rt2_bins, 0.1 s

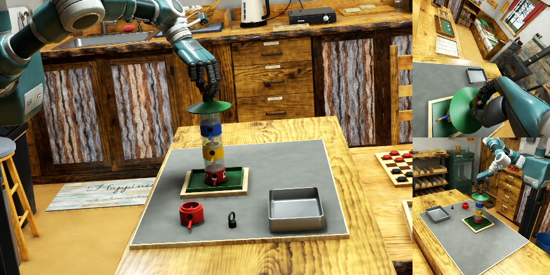R 579 -21 269, 0 0 -100, 73 -68 0, 20, tips 23 29 124, 23 67 126, 5 60 124, -10 42 56, -22 41 51. Base. Camera 792 -1610 644, -13 95 -30, 99 11 -10

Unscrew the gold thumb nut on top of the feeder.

0 128 129 128 128 128 142 245 128 128 128 128 128 128 128 128 128 128 128 128 128 128 128 128 128 128
